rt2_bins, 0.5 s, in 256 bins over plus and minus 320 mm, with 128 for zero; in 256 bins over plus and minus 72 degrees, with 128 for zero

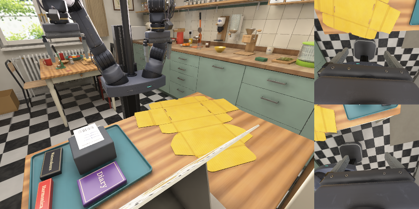R 407 -381 298, 0 0 -100, 0 -100 0, 110. L 446 -4 258, 0 0 -100, 0 -100 0, 110. Base. Camera 1120 -359 419, -78 40 -49, 46 89 -2

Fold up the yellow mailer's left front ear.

0 128 128 128 128 128 128 0 128 128 128 128 128 128 0 170 105 140
